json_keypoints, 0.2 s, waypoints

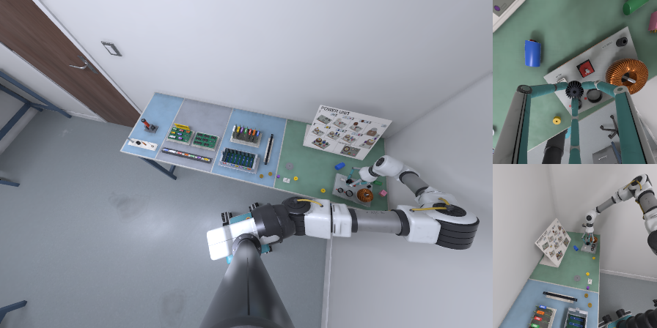R 111 -718 927, 0 1 -100, -99 12 0, 32, tips 0 -23 199, 19 11 199, -19 11 199. Base. Camera 32 -28 1926, 35 -9 -93, -27 -96 -1
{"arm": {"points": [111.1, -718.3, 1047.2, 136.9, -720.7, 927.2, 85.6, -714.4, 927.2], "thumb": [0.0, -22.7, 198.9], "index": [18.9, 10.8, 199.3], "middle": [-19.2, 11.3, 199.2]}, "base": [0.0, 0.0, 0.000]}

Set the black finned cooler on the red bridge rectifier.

{"arm": {"points": [102.5, -759.2, 1056.1, 121.0, -761.5, 936.1, 84.0, -756.9, 936.1], "thumb": [0.0, -11.0, 195.9], "index": [2.8, 1.5, 193.7], "middle": [-5.9, 3.4, 194.7]}}
